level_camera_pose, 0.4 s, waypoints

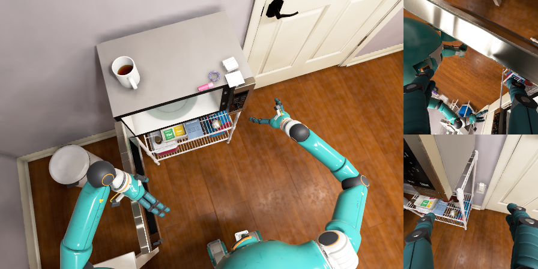R 294 1127 458, -37 66 66, 83 -7 55, 126, tips 0 -75 146, 12 74 147, -12 74 147. L -160 894 60, 45 88 -17, -53 41 74, 126, tips 0 75 145, 12 -74 147, -12 -74 147. Camera 1198, 0 96 29, 100 0 0
R573782364463566566583493555126t500500500i500500500m500500500 L460723265545588483447541574126t500500500i500500500m500500500

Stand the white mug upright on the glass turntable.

Rt500501500 L460723267543589486448537577126
